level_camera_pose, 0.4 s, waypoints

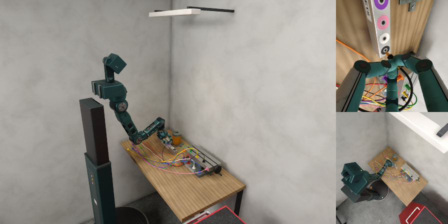R 40 985 1694, 64 77 5, 77 -64 -8, 0, tips 0 1 146, 9 5 152, -10 6 151. Base. Camera 1940, 1 37 93, 100 -2 0
R510746673564577505577436492000t500500500i500500500m500500500 B500500500

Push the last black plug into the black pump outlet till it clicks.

R517753670570572502572430502049t500523480i458476453m541476455
